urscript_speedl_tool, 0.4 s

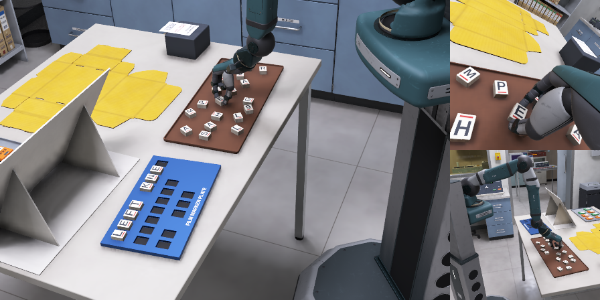R -55 911 1451, -16 98 -12, -62 0 79, 13, tips 15 27 125, 15 66 126, 6 43 74. Base. Camera 937, -3 61 80, 100 5 0

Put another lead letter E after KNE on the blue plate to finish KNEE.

speedl(in_tool([0.088, -0.034, -0.038, 0.04, 0.00, -0.17]), a=5)
rq_move(255)
set_thumb([0.002, 0.021, -0.004])
set_index([0.004, -0.018, -0.004])
set_middle([0.000, 0.000, -0.010])
set_base([0.000, 0.000, 0.000])
